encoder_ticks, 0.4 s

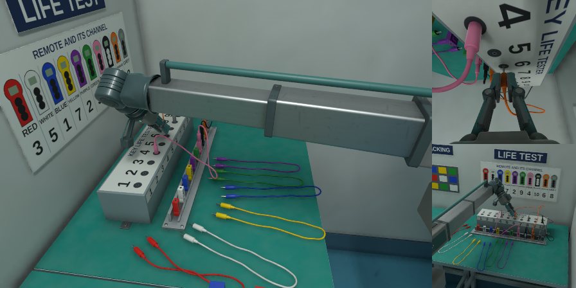R joints -82 92 226 226 -40 -97 92, 324 860 132, 61 -18 -77, 25 97 -2, 11. Torso joints 579. Base. Camera -385 571 538, 83 15 -53, 16 -99 -4
1120,3099,226,226,1597,946,3099,11,579,0,0,2048

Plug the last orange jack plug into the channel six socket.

1121,3090,226,226,1597,953,3105,0,579,0,0,2048
